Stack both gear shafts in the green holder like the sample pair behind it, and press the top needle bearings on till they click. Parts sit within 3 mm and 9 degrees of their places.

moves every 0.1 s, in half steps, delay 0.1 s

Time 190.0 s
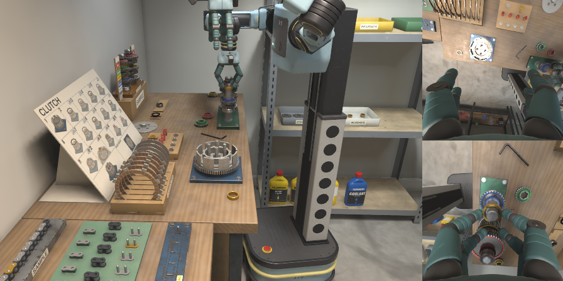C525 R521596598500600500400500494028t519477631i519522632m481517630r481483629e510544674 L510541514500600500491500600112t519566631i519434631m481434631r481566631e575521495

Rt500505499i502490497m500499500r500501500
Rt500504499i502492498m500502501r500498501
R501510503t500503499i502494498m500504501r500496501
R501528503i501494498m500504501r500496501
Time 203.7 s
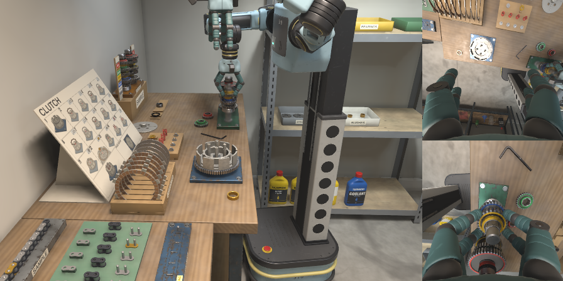C525 R522604593499600501400499494032t520476629i519524630m481524630r481475630e510548668 L510541514500600500491500600112t519566631i519434631m481434631r481566631e575520495

R503562503t498537481i502447456m502447455r502554457
R501562503i502447456m502447455r502554457
R502554501t498538478i500447457m500447457
R504546502
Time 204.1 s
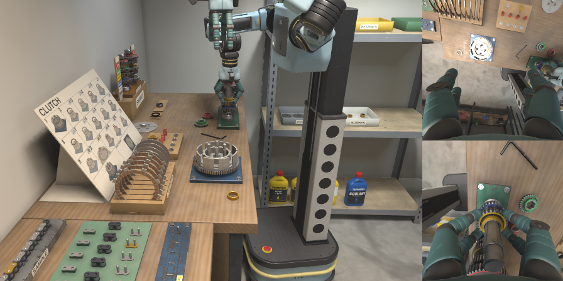C525 R522613593498600501400498494032t520476629i519524630m481524630r481475630e511552668 L510541514500600500491500600112t519566631i519434631m481434631r481566631e575520495

R503532503
Rt499530486i500455472m500455472r500546472
R501512503t499511497i500482494m500482494r500518494
R501502503t500499500i500501500m500501500r500499500e499496502
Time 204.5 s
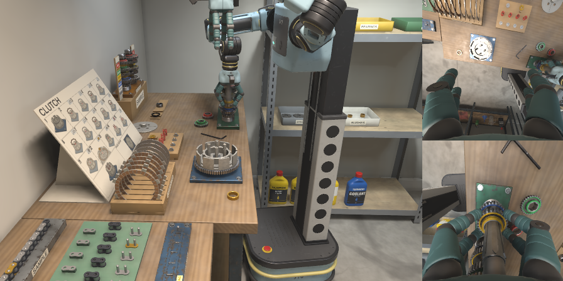C525 R522613593498600501400498494033t521476629i519525630m481525630r481475630e511553668 L510541514500600500491500600112t519566631i519434631m481434631r481566631e575520495

R501500503t500496500i500503500m500503500r500497500e499492497
R501500503500500500500t500496500i500503500m500503500r500496500e499492497
Re499496502
hold
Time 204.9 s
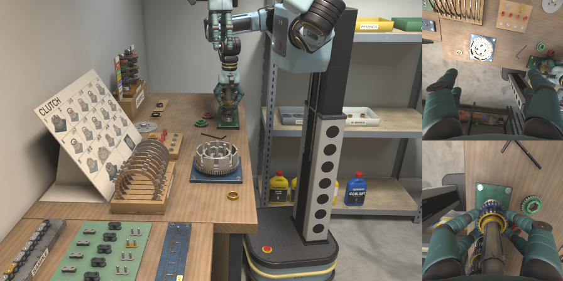C525 R522614593498600501400499494041t521472629i519529630m481529630r481470630e511552668 L510541514500600500491500600112t519566631i519434631m481434631r481566631e575520495

hold
hold
R502498501
hold
R502496501t499499501i500501500m500501500
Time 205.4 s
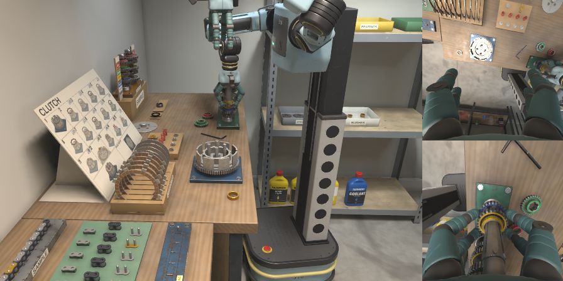C525 R522613593498600501400498494041t521471629i519529630m481529630r481470630e511552668 L510541514500600500491500600112t519566631i519434631m481434631r481566631e575520495

R503482503498500499500t499498502i500502501m500502501r500499501
R503460503496500498500t499498502
R501426503t499498501i500502501m500502501r500499501
R501398503t499495500i500505500m500504500r500496500
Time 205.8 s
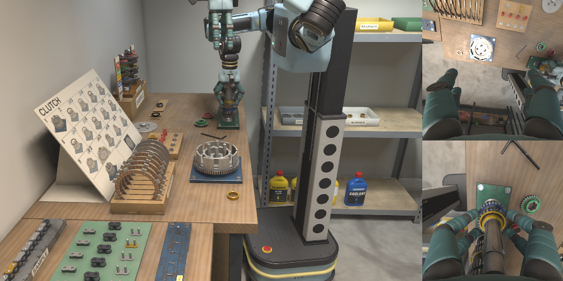C525 R522610593499600500400499494045t520469631i519531631m481531631r481469631e510550669 L510541514500600500491500600112t519566631i519434631m481434631r481566631e575520495

R501384503i500504500m500504500r500496500
R497384503
R474408499
R448438498
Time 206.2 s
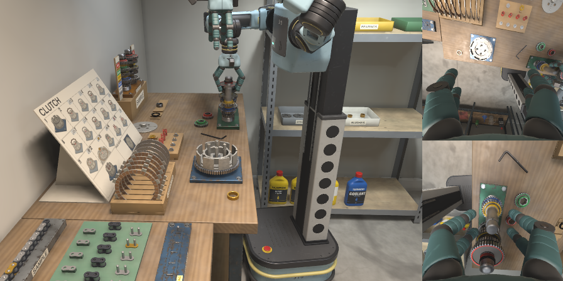C525 R521594593499600499400499494053t519465631i519534631m481534631r481466631e510543669 L510541514500600500491500600112t519566631i519434631m481434631r481566631e575520495

R425478496
R412514495e501498494
R417556495
R426588494
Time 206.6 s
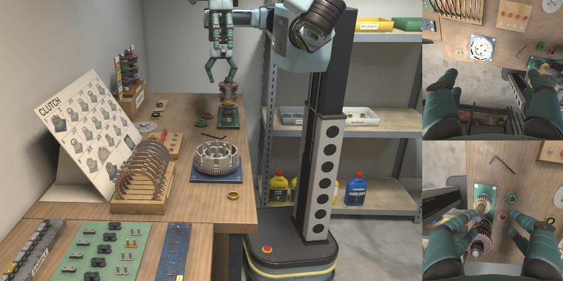C525 R510590592500600500400500494054t519465631i519535631m481535631r481465631e510542668 L510541514500600500491500600112t519566631i519434631m481434631r481566631e575520495

R438614496
R448628498
R452634500
R458630501
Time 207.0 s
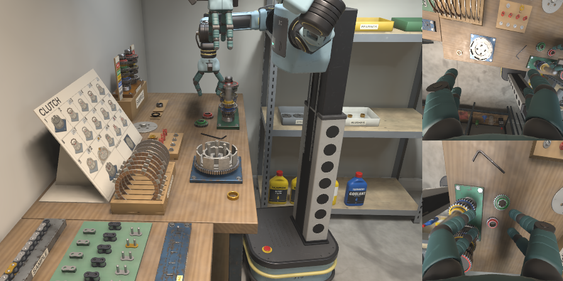C525 R500606591500600500400500494054t519465631i519535631m481535631r481465631e511550667 L510541514500600500491500600112t519566631i519434631m481434631r481566631e575520495

R467612500
R478588501e508536482
R487556500
hold
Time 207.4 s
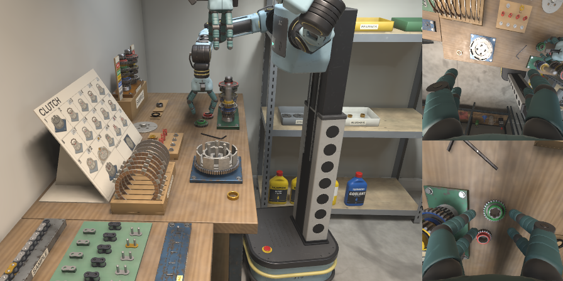C525 R495623591500600500400500494054t519465631i519535631m481535631r481465631e512557665 L510541514500600500491500600112t519566631i519434631m481434631r481566631e575520495

hold
hold
hold
hold
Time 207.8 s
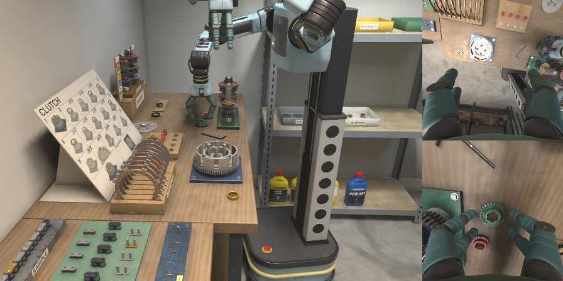C525 R494626591499600500400499494054t519465631i519535631m481535631r481465631e512557664 L510541514500600500491500600112t519566631i519434631m481434631r481566631e575520495

R501516503
R501534503501500498500
R501548503
R501548503t500506500i500494500m500494500r500506500
R504536502500498500500t500504500i500494499
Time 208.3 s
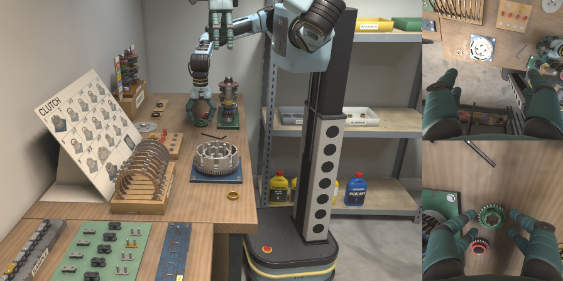C525 R494630591500600500400500494054t519465631i519535631m481535631r481465631e513560663 L510541514500600500491500600112t519566631i519434631m481434631r481566631e575520495

R503522503499496502500t500519496i500471492m500471492r500529492
Rt500505500i500495500m500495500r500501500
Rt500507499i500488498m500487497r500513497
R501504503500498500500t500524492i500463485m500463484r500538484
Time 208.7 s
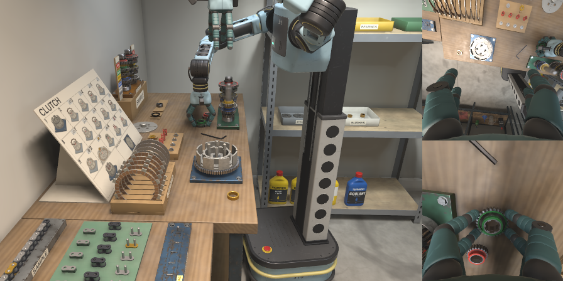C525 R494634591500600500400500492042t519471630i519529631m481529631r481470631e513561663 L510541514500600500491500600112t519566631i519434631m481434631r481566631e575520495

Rt500539481i500446464m500446463r500555463
Rt499541477i500444456m500444456r500557456
hold
Rm500445457
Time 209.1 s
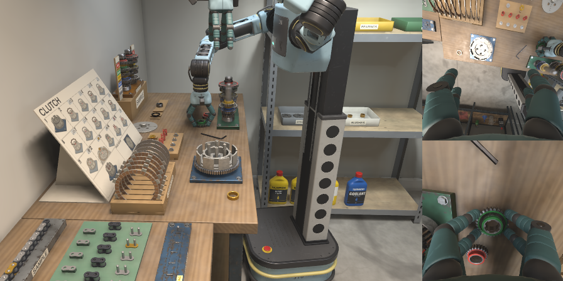C525 R494634591500600500400500491038t520473629i519527630m481527630r481472630e513561663 L510541514500600500491500600112t519566631i519434631m481434631r481566631e575520495

Rt499539479i500445457r500556457
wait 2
R504480502
R507456503
R518414504
R529380504e485444518
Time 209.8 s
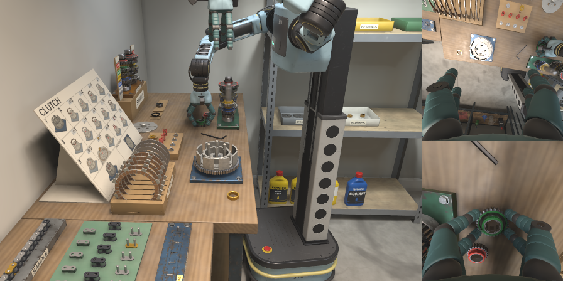C525 R495631591500600500400500491038t520473629i519527630m481527630r481472630e513559664 L510541514500600500491500600112t519566631i519434631m481434631r481566631e575520495

R540358505e485432518
R548348506e488430517
R552346506e492430514
R558348507501502498500e493432510
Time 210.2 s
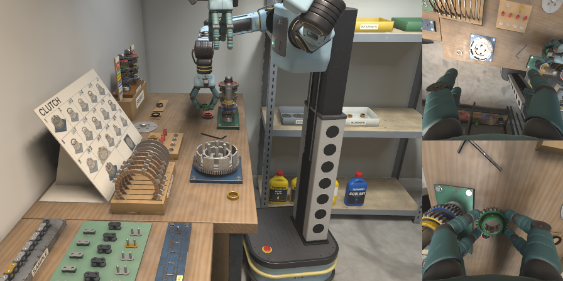C525 R500610591499600500400499492038t520473629i519527630m481527630r481472630e511549667 L510541514500600500491500600112t519566631i519434631m481434631r481566631e575520495

R570360510
R585378512
R598418512
R602460514
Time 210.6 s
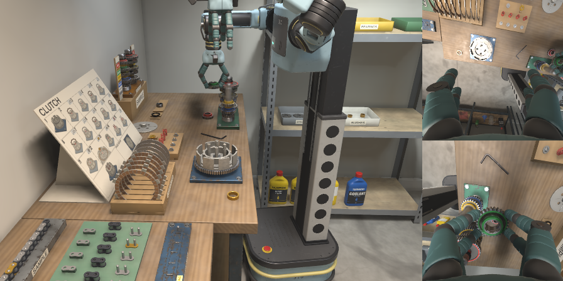C525 R510590592500600500400500492038t520473629i519527630m481527630r481472630e510541669 L510541514500600500491500600112t519566631i519434631m481434631r481566631e575520495

R579500510
R549526507
R524536505500502500500
R510534502
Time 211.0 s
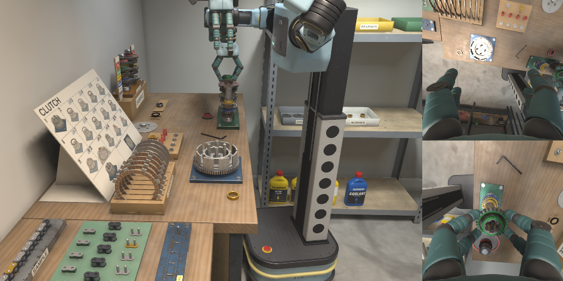C525 R521589593499600500400500492038t520473629i519527630m481527630r481472630e510542668 L510541514500600500491500600112t519566631i519434631m481434631r481566631e575520495

R505524502
Ri500445456
hold
hold
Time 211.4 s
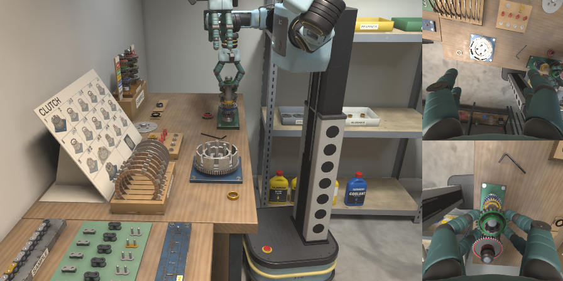C525 R522593593499600500400499493038t520473629i519527630m481527630r481472630e510544669 L510541514500600500491500600112t519566631i519434631m481434631r481566631e575520495

hold
R501504503
R501508503
R503512503
R503510503
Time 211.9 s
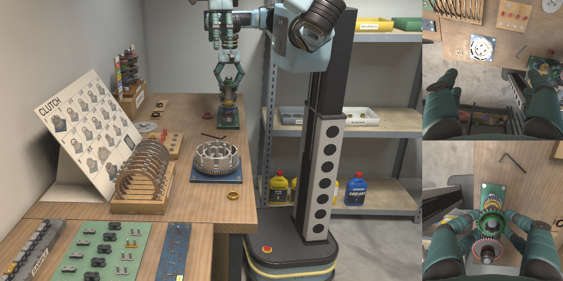C525 R522594593499600500400499493038t520473629i519527630m481527630r481472630e510544669 L510541514500600500491500600112t519566631i519434631m481434631r481566631e575520495

R501508503
hold
R502502501
R504500502
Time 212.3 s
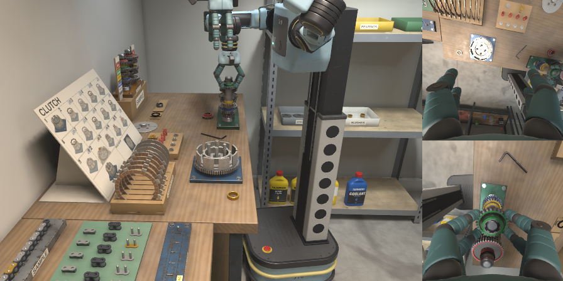C525 R522595593499600500400499493038t520473629i519527630m481527630r481472630e510545669 L510541514500600500491500600112t519566631i519434631m481434631r481566631e575520495

hold
R502500505
R502502505
R503502503
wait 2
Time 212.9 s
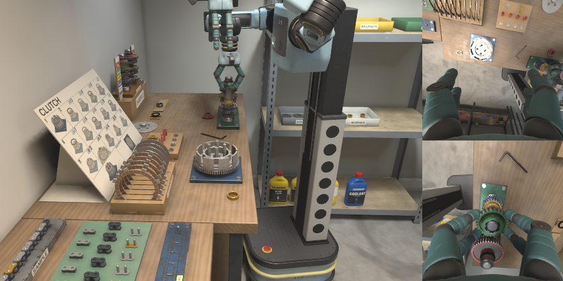C525 R522596593499600500400499493038t520473629i519527630m481527630r481472630e510545669 L510541514500600500491500600112t519566631i519434631m481434631r481566631e575520495

R501500503
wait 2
R501514503
R503530503e500506500
R503552503
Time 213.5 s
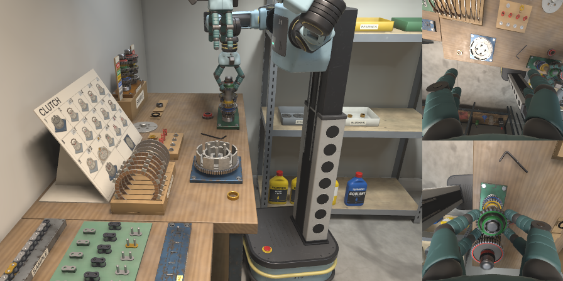C525 R522597593499600500400499493038t520473629i519527630m481527630r481472630e510546669 L510541514500600500491500600112t519566631i519434631m481434631r481566631e575520495

R501564503
R501560503
R501548503t499531487i501453471m501453472r501548472
Rt500511497i500481494m500481494r500519494
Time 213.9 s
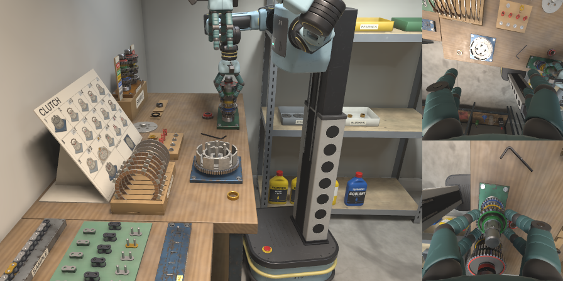C525 R522606593500600500400500493038t520473629i519527630m481527630r481472630e510549669 L510541514500600500491500600112t519566631i519434631m481434631r481566631e575520495

Rt500499500i500501500m500501500r500499500
Rt500497500i500503500m500503500r500497500
Rt500496500i500504500m500504500r500496500
hold
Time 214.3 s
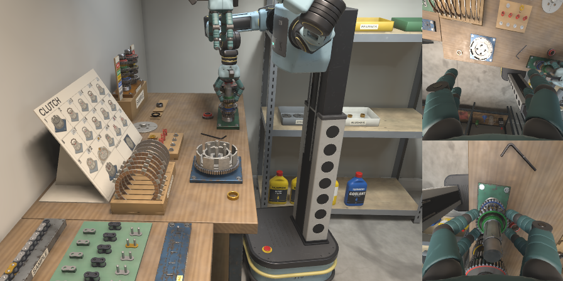C525 R522608593499600500400499493044t520470630i519530631m481530630r481469630e510550669 L510541514500600500491500600112t519566631i519434631m481434631r481566631e575520495

Rm500502500
Rt499500500
Rt499499500i500502500m500502500
Rt499499501r500499500
Rt500498502r500499501
R504494502m500501501
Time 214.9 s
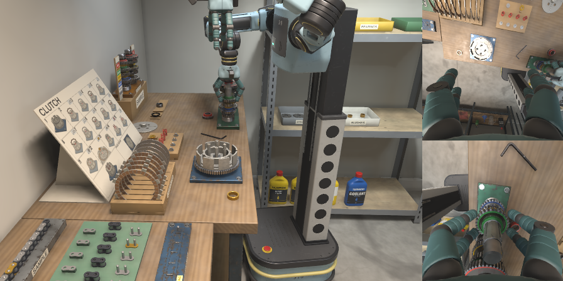C525 R522609593499600500400499493050t519467630i519533630m481533630r481467630e510550669 L510541514500600500491500600112t519566631i519434631m481434631r481566631e575520495

R504478502t500499501i500501501
R504456502
R501420503
R501392503
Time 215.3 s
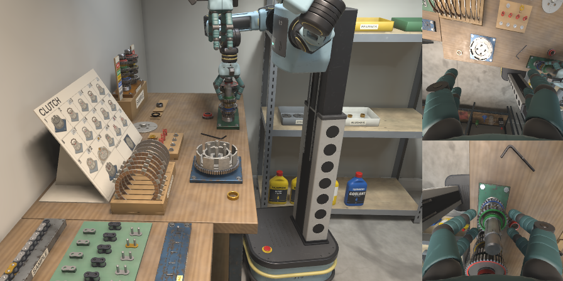C525 R522603593499600500400499493052t519466631i519534631m481534631r481466631e510548669 L510541514500600500491500600112t519566631i519434631m481434631r481566631e575520495

R501390503
R503406503501500498500
R503440503
hold
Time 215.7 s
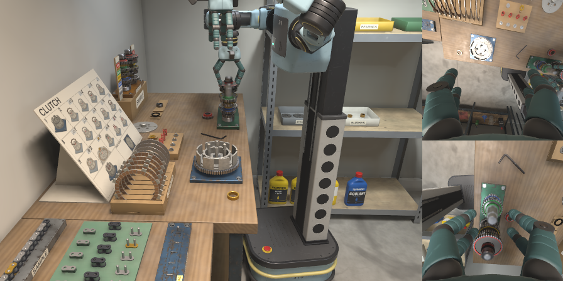C525 R522589593500600500400500493052t519466631i519534631m481534631r481466631e510542669 L510541514500600500491500600112t519566631i519434631m481434631r481566631e575520495

hold
hold
hold
hold
B500501500
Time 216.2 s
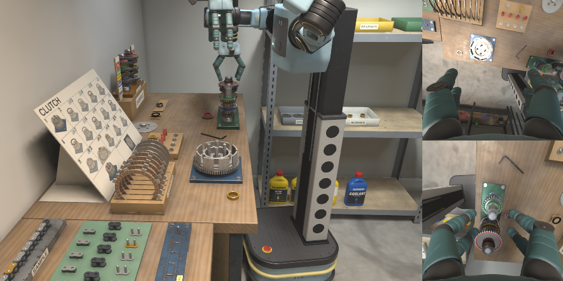C525 R522587593500600500400500493052t519466631i519534631m481534631r481466631e510541669 L510541514500600500491500600112t519566631i519434631m481434631r481566631e575520495

B499505499
B498512498
R503498499 B497519497
B496525496
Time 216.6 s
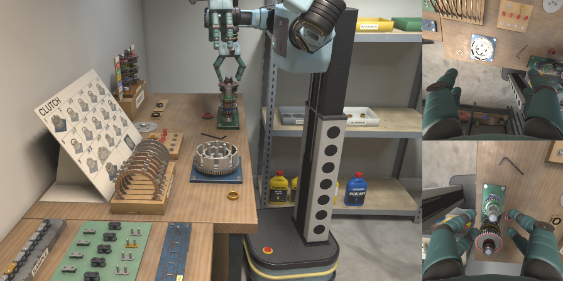C525 R523587590500600500400500494052t519466631i519534631m481534631r481466631e512541665 L510541512500600500491500600112t519566631i519434631m481434631r481566631e576521491

B495530496
B494535495
B494541494
B493546493
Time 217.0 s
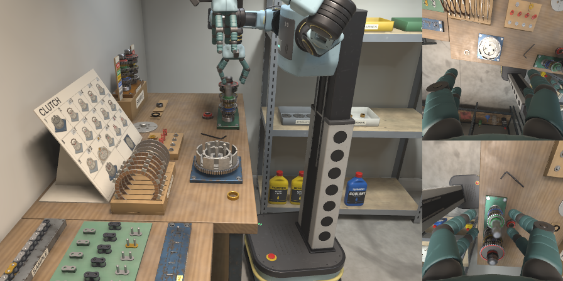C525 R526587577500600500400500495052t519466631i519534631m481534631r481466631e516541652 L513541498500600500493500600112t519566631i519434631m481434631r481566631e578521478

B492550492
B491554492
B491557491
B491560491
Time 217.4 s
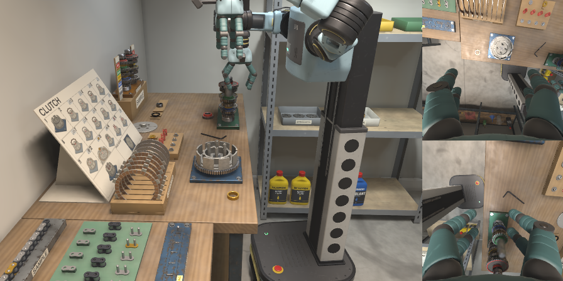C525 R530587557500600500400500497052t519466631i519534631m481534631r481466631e522541633 L515541479500600500495500600112t519566631i519434631m481434631r481566631e580521457

B490562491
B490564491
B490565490
B490566490
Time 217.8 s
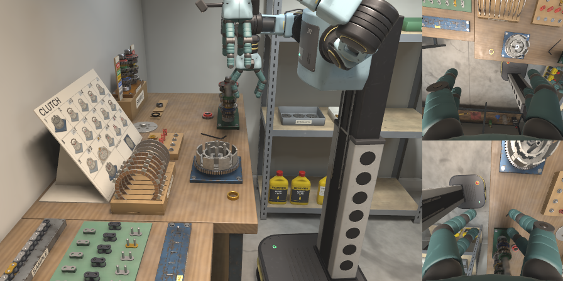C525 R535587534500600500400500500052t519466631i519534631m481534631r481466631e529541609 L518541456500600500498500600112t519566631i519434631m481434631r481566631e582520432

B489565490
B490564491
B490562491
B491560491
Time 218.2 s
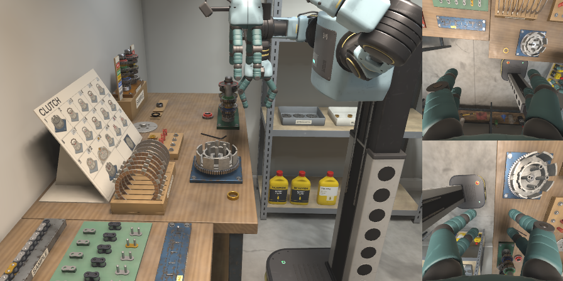C525 R539587509500600500400500503052t519466631i519534631m481534631r481466631e535541586 L520541432500600500500500600112t519566631i519434631m481434631r481566631e583520407

B491557491
B492554492
B492551492
B492546493
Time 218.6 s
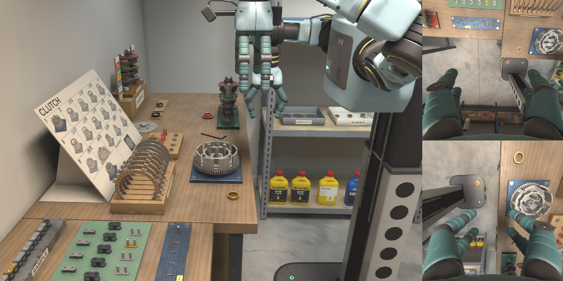C525 R542587489500600500400500505052t519466631i519534631m481534631r481466631e540541565 L521541412500600500503500600112t519566631i519434631m481434631r481566631e583520385

B493541494
B494536495
B495530495
B496524496
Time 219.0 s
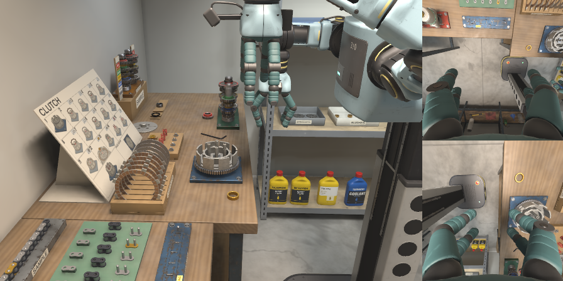C525 R544587475500600500400500507052t519466631i519534631m481534631r481466631e543541551 L522541398500600500504500600112t519566631i519434631m481434631r481566631e583520370

B497518497
B498512498
B499506499
hold
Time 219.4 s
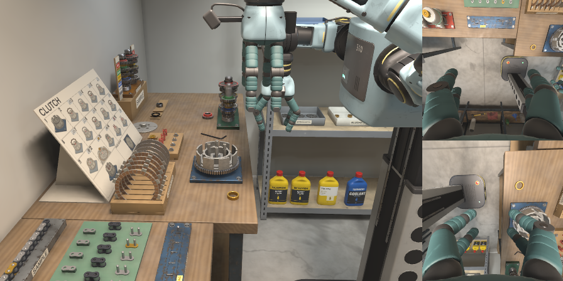C525 R545587470500600500400500508052t519466631i519534631m481534631r481466631e544541546 L522541393500600500505500600112t519566631i519434631m481434631r481566631e583520365

hold
hold
hold
hold
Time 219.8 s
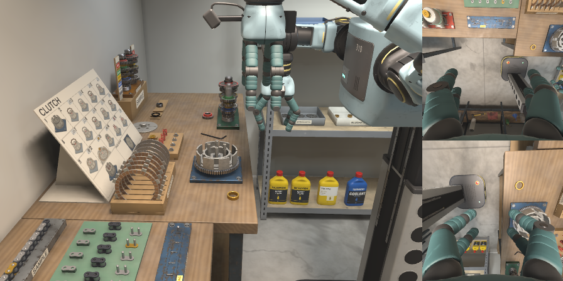C525 R545587470500600500400500508052t519466631i519534631m481534631r481466631e544541546 L522541394500600500505500600112t519566631i519434631m481434631r481566631e583520365

R502482501t500501500i500498500m500498500r500502500
R499466502t500512497i500482496m500482496r500518496
R487464500499502502500t500505500i500495500m500496500r500504500
R473478496499504502500t500514497i500479495m500480495r500520495
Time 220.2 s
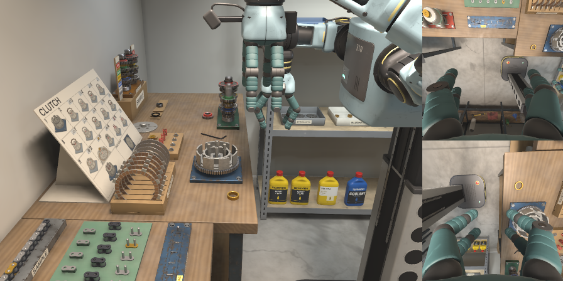C525 R544584470500600500400500508035t519473630i519525630m481525630r481475630e544539546 L522541393500600500505500600112t519566631i519434631m481434631r481566631e584520365

R453518492500506500500t500497501i500505501m500505501r500495501
R440560488500508500500
R430596485500508500500
R425616486499510502500
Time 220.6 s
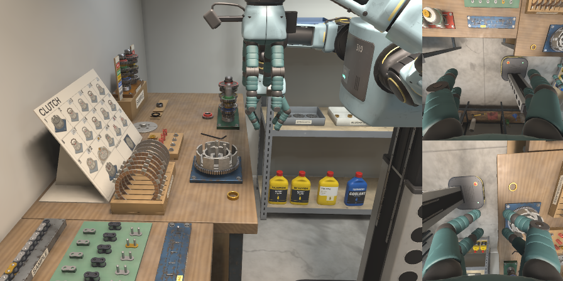C525 R536589468501600500401501511040t519471631i519527631m481527631r481473631e544542544 L522541393500600500505500600112t519566631i519434631m481434631r481566631e584520365

R425624486499510502500
R429628487499510502500
R435632488499508502500e507554466
R442632491499506502500
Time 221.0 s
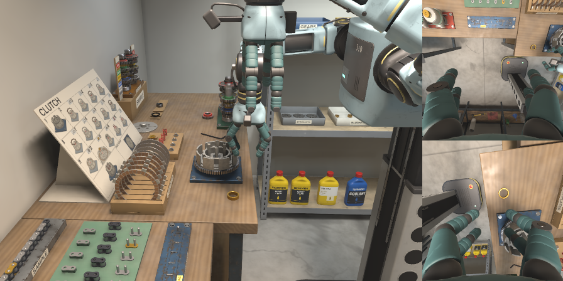C525 R525608465501600501401501516043t519470631i519529631m481529631r481471631e544551539 L522541393500600500505500600112t519566631i519434631m481434631r481566631e584520365

R459616494498504504500
R475592497
R489558499498502504500
hold
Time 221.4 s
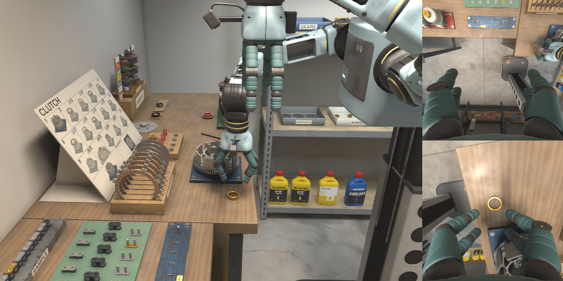C525 R519624464500600500402500518043t519470631i519529631m481529631r481471631e546557535 L522541393500600500505500600112t519566631i519434631m481434631r481566631e584520365

hold
hold
hold
hold
R499516502
